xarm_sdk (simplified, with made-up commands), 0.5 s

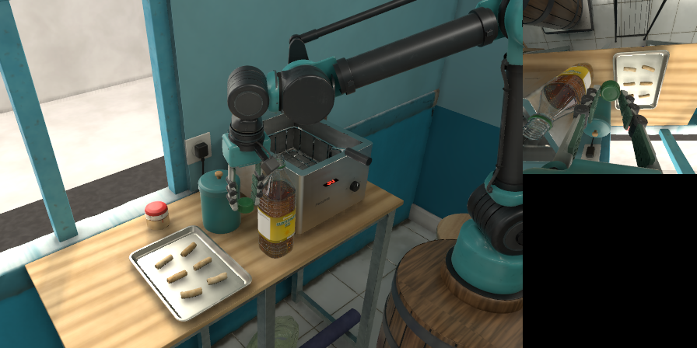R 571 406 228, 14 -4 -99, 27 96 -1, 35. Camera -51 856 780, 66 -52 -54, -63 -78 0
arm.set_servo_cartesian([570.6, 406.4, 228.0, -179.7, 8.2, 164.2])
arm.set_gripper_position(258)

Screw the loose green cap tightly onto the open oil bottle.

arm.set_servo_cartesian([568.3, 415.4, 305.5, -179.9, 7.4, 224.6])
arm.set_gripper_position(1)
